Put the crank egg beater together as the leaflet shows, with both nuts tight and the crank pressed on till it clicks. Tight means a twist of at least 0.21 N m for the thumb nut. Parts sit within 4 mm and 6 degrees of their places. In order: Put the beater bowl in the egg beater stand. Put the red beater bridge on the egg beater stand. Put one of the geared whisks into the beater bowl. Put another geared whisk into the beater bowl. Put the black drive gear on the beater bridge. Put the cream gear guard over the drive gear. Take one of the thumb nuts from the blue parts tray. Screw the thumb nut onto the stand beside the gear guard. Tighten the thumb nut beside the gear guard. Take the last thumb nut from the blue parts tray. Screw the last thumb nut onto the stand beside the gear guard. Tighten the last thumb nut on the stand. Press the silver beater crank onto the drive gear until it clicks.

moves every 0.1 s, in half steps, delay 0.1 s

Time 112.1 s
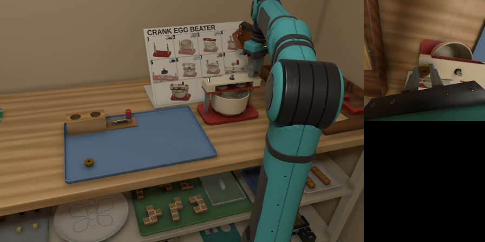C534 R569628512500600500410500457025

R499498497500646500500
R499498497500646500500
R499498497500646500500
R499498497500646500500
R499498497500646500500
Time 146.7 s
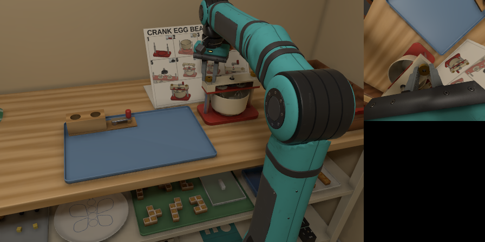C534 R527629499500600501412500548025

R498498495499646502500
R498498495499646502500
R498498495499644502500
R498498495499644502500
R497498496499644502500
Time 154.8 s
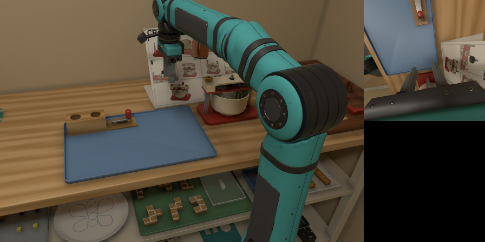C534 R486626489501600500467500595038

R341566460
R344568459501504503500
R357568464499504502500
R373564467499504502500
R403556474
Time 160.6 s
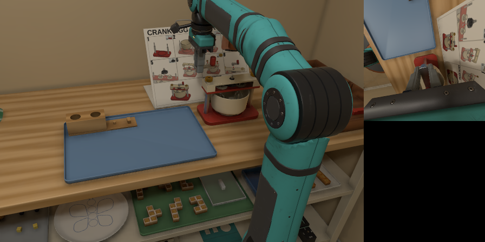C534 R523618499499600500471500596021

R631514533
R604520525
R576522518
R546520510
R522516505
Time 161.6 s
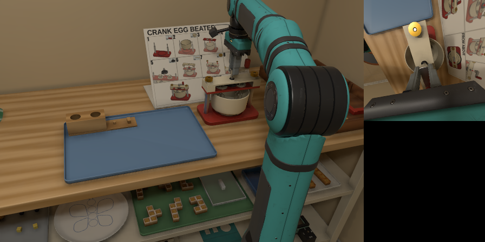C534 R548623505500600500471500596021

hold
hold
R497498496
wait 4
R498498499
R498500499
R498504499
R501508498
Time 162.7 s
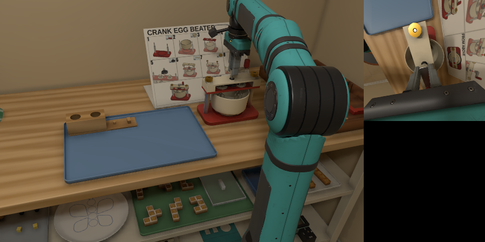C534 R548624505500600500471500596021

R501510498
R501512498
R499512497
R499512497
R499512497
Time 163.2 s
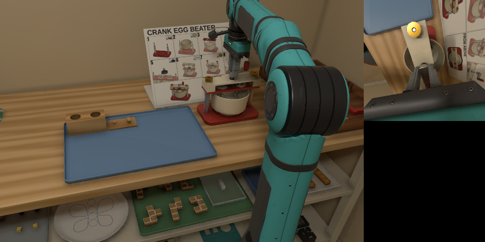C534 R548626506500600500471500596021

R499512497
R501512498
R501498498
hold
hold
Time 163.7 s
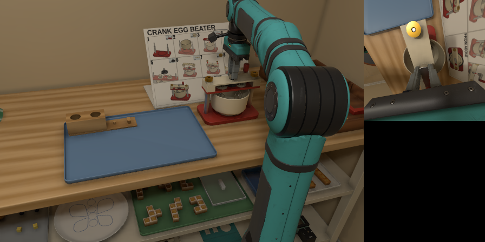C534 R548627505500600500471500596021

R499498497
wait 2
R499502497
R501506498
R501510498
R501514498
R501516498
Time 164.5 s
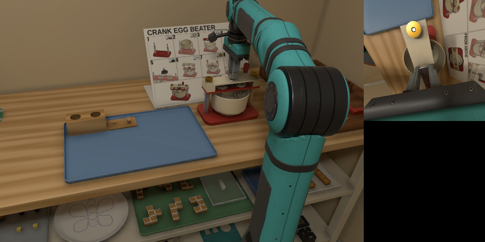C534 R548627505500600500471500596021

R501520498
R501522498
R501522498
hold
hold
hold
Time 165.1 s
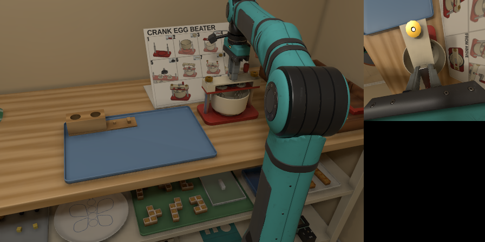C534 R548628505500600500471500596021

hold
R499510497
R499506497
R499502497
R499498497
hold
R499498497500498500513
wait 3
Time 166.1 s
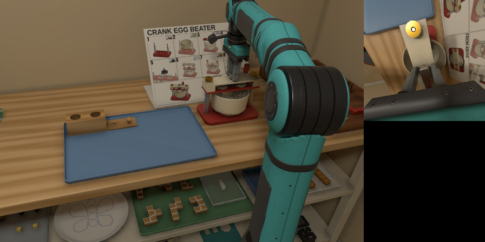C534 R548628505500600500470500596034

R501496498500500500526
R501486498
R502472496
R502446487
R505424478
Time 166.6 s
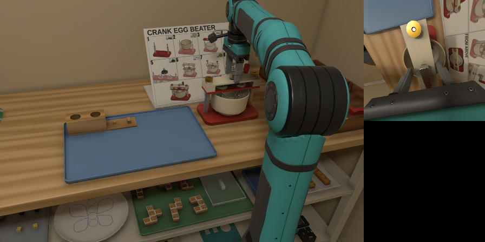C534 R548626505500600500470500596060

R506410465
R508408457
R509420455
R508434462
R505454471
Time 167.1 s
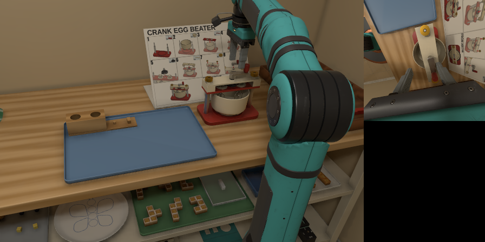C534 R549609498500600500470500596060

R503470481
R501482489
hold
hold
hold
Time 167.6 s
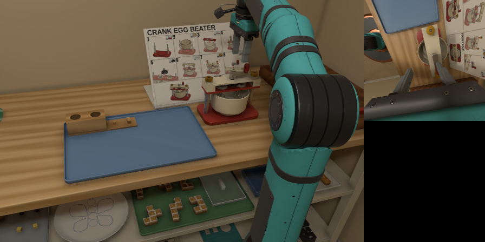C534 R550605496500600500470500596060

hold
hold
hold
hold
hold
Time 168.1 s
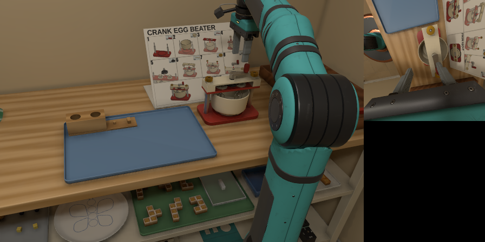C534 R550605496500600500470500596060

hold
hold
hold
hold
hold
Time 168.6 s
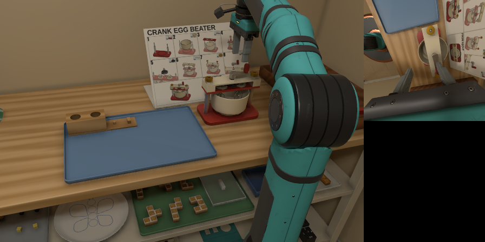C534 R550605496500600500470500596060

done
